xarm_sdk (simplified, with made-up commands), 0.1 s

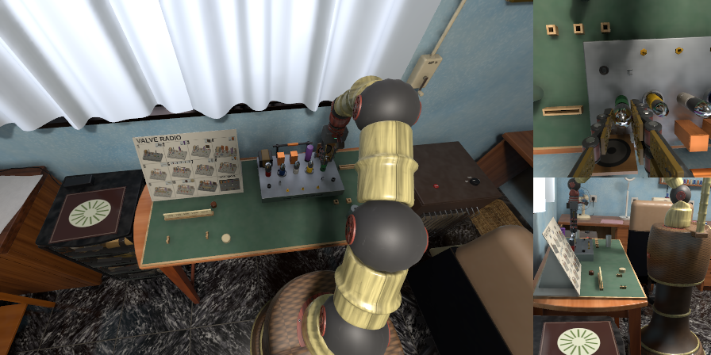R 649 -245 146, -1 1 -100, 11 99 1, 27. Base. Camera 50 172 959, 56 -13 -82, -23 -97 0
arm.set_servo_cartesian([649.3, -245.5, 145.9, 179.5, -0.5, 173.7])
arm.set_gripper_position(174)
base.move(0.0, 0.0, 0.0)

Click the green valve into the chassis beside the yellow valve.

arm.set_servo_cartesian([649.5, -246.2, 141.0, 179.5, -0.5, 173.7])
arm.set_gripper_position(122)
base.move(-0.1, 0.0, 0.0)
